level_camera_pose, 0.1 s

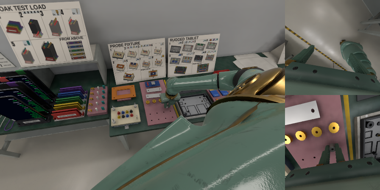R 166 659 399, 0 100 0, 99 0 16, 17. L -545 426 -141, 0 100 0, 79 0 62, 110. Base. Head -38 53. Camera 680, 0 80 60, 100 0 0
R541665350500600500599500516017 L364607215500600500579500562110 B500500500 E500500

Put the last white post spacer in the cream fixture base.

R541662350500600500599500516000 E501500
